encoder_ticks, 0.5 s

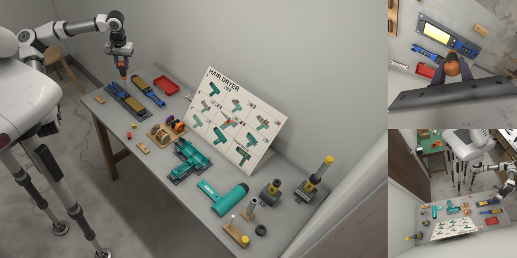R joints -54 109 70 107 65 103 98, 671 -31 211, 1 0 -100, -39 92 0, 31. Torso joints 508. Base. Camera -141 -793 1021, 60 27 -75, 48 -87 7
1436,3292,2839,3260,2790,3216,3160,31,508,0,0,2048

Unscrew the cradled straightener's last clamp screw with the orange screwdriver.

1420,3349,2884,3261,2749,3159,2428,21,507,0,0,2048
